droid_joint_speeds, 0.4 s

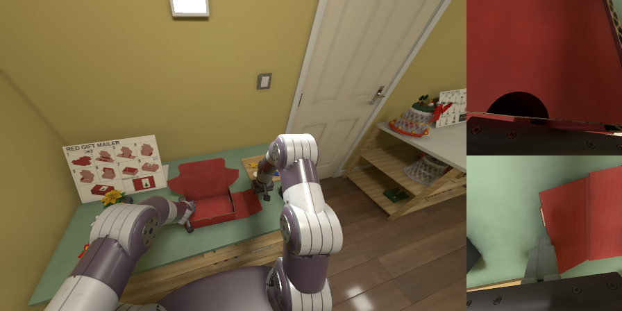R joints 11 25 26 100 2 26 -11, 441 -262 42, 7 0 -100, 3 100 0, 0. L joints -18 -7 84 75 -121 18 137, 487 113 30, 64 8 -77, -6 100 5, 18. Torso joints 581. Base. Camera 20 -22 725, 73 -18 -66, -23 -97 0

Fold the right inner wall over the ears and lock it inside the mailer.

[0.16, -0.14, 0.07, 0.01, 1.00, 0.20, -1.00, 1.00, 0.00, 0.00, 0.00, 0.00, 0.01, 0.00, 0.00, 0.82, 0.000, 0.000, 0.000, 0.000]
